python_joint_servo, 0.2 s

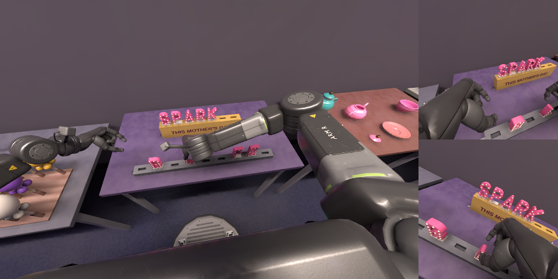R joints 81 18 -109 109 -149 68 -65, 420 50 871, 0 26 -97, 100 1 0, 19, tips 15 23 124, 15 70 125, 6 43 74, -10 41 65, -22 39 60. L joints 36 79 -49 111 -92 32 -145, 444 292 954, 0 -57 -82, -100 0 0, 19, tips 15 -23 124, 15 -71 126, 7 -44 74, -10 -40 66, -22 -39 59. Torso joints 332. Base. Head -8 52. Camera 74 -8 1415, 60 -9 -80, -15 -99 0
right.servo_j([1.414, 0.307, -1.904, 1.910, -2.595, 1.196, -1.132])
right.gripper.move(0.019)
right.move_thumb(0.015, 0.023, 0.124)
right.move_index(0.015, 0.070, 0.125)
right.move_middle(0.006, 0.043, 0.074)
right.move_ring(-0.010, 0.041, 0.065)
right.move_little(-0.022, 0.039, 0.060)
left.servo_j([0.623, 1.384, -0.847, 1.939, -1.610, 0.564, -2.536])
left.gripper.move(0.019)
left.move_thumb(0.015, -0.023, 0.124)
left.move_index(0.015, -0.071, 0.126)
left.move_middle(0.007, -0.044, 0.074)
left.move_ring(-0.010, -0.040, 0.066)
left.move_little(-0.022, -0.039, 0.059)
torso.move(0.332)
base.move(0.000, 0.000, 0.000)
head.move(-0.146, 0.907)

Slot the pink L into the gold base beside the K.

right.servo_j([1.383, 0.300, -1.920, 1.882, -2.631, 1.177, -1.123])
right.gripper.move(0.013)
right.move_thumb(0.015, 0.028, 0.124)
right.move_index(0.015, 0.066, 0.125)
right.move_middle(0.007, 0.044, 0.074)
right.move_little(-0.021, 0.039, 0.060)
left.move_thumb(0.015, -0.022, 0.124)
left.move_index(0.015, -0.070, 0.126)
left.move_middle(0.006, -0.043, 0.073)
left.move_ring(-0.010, -0.041, 0.066)
left.move_little(-0.021, -0.039, 0.059)
head.move(-0.144, 0.906)
